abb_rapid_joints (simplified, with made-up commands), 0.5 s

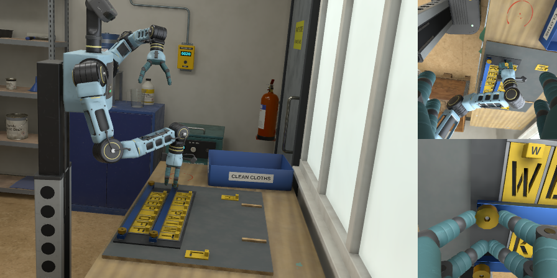R joints 11 10 -29 100 17 -109 127, 389 -119 52, -9 -1 -100, -8 -100 1, 20, tips 19 -18 130, 19 18 131, -19 6 127, -19 -6 127. L joints 149 66 -114 133 -44 80 64, 302 141 444, -1 -34 -94, 100 0 -1, 112, tips 19 66 131, 19 -66 131, -19 -66 131, -19 66 131. Torso joints 846. Base. Camera 330 -1801 652, 12 97 -23, 99 -10 7
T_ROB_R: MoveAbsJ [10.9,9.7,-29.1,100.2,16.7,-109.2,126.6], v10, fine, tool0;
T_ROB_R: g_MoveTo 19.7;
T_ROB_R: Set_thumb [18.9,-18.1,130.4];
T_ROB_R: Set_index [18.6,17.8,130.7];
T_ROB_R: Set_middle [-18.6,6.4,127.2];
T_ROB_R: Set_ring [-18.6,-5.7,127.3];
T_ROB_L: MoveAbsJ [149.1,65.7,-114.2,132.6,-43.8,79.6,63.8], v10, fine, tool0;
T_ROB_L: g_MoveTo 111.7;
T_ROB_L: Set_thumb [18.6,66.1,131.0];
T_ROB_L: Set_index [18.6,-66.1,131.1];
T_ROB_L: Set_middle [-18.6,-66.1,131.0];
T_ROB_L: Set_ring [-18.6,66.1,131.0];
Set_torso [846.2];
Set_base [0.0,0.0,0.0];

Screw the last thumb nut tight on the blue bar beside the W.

T_ROB_R: MoveAbsJ [7.1,1.5,-22.0,100.1,8.2,-109.0,154.5], v80, fine, tool0;
T_ROB_R: g_MoveTo 4.5;
T_ROB_R: Set_thumb [17.9,-7.1,126.4];
T_ROB_R: Set_index [20.6,-0.2,123.7];
T_ROB_R: Set_middle [-18.6,0.3,124.2];
T_ROB_R: Set_ring [-18.6,1.1,124.2];
T_ROB_L: MoveAbsJ [149.1,65.7,-114.2,132.5,-43.8,79.7,63.8], v10, fine, tool0;
Set_base [-0.1,-0.1,0.0];
